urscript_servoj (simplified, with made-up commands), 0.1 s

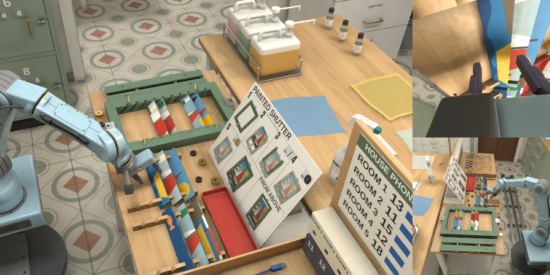R joints 45 21 8 98 5 49 -150, 519 -305 873, 43 -1 -91, 90 -3 43, 57. Torso joints 290. Base. Camera 329 -1312 1968, 28 69 -67, 93 -36 2
servoj([0.7783, 0.3663, 0.1342, 1.7041, 0.0833, 0.8584, -2.6218])
rq_move(54)
set_torso([0.290])
set_base([0.000, 0.000, 0.0000])

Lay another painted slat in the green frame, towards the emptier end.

servoj([0.7696, 0.3743, 0.1298, 1.6977, 0.0743, 0.8585, -2.6121])
set_base([0.000, 0.000, 0.0002])
